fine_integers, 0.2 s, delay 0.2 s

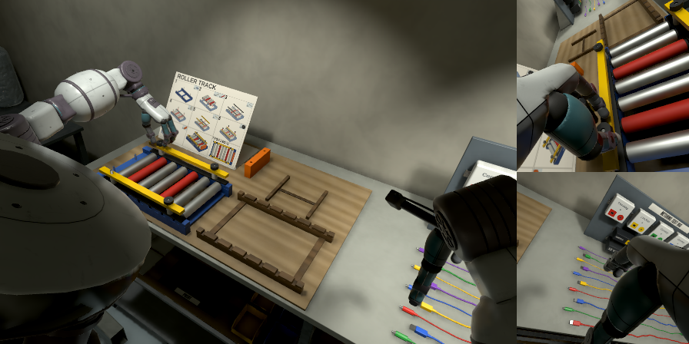R 634 -258 320, 0 0 -100, 100 0 0, 119, tips 21 -14 152, 30 130 154, 6 130 155. L 646 725 130, -1 0 -100, -46 89 1, 28, tips 27 -35 153, 30 -84 155, 6 -84 154. Base. Camera 128 -288 795, 59 56 -59, 72 -70 6
63399,-25776,32011,22219,22210,29,11900,2130,-1357,15191,2993,12957,15361,575,13025,15452,64610,72542,13037,7365,-30466,-65,2827,2719,-3529,15300,3003,-8387,15455,556,-8404,15433,0,0,0

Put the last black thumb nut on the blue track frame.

63518,-25635,31980,22214,22208,2,11900,2125,-1353,15192,2996,12954,15362,572,13023,15453,64872,72963,16308,10006,-29731,6,3625,2061,-2993,15328,2998,-8644,15430,552,-8598,15454,18,22,1
